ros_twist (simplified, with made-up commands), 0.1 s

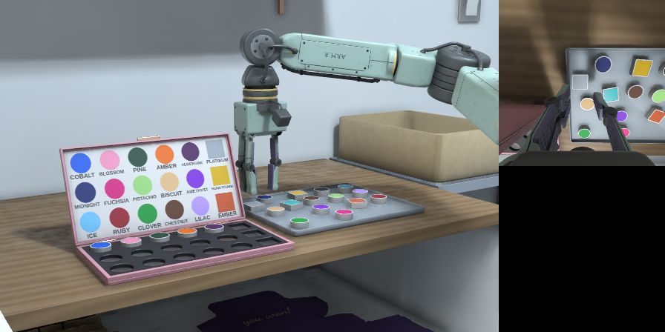R 717 160 62, -1 1 -100, -1 -100 -1, 39. Base. Camera -332 812 345, 84 -50 -20, -52 -86 -1

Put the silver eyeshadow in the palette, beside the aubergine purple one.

twist: {linear: {x: 0.026, y: 0.003, z: -0.044}, angular: {x: 0.00, y: 0.00, z: 0.00}}
gripper: {position: 0.039}
cmd_vel: {linear: {x: 0.000, y: 0.000}, angular: {z: 0.00}}
